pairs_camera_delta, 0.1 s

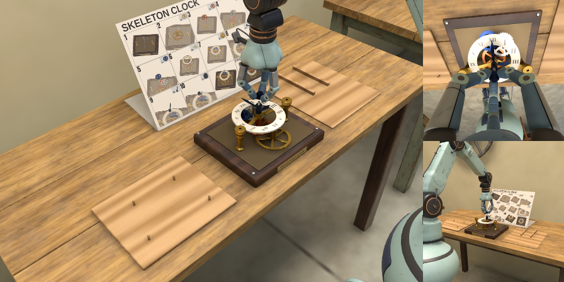R 116 -115 1042, 2 75 66, 99 -10 8, 14, tips 0 -13 146, 13 8 146, -14 8 146. Base. Camera 758, -3 -75 -66

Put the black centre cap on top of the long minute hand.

position x=+0 y=+2 z=+4 grip=-14 thumb thumb_x=+0 thumb_y=+10 thumb_z=-5 index index_x=-13 index_y=-8 index_z=-7 middle middle_x=+12 middle_y=-7 middle_z=-6 | base forward=+0 left=+0 turn_left=+0.0
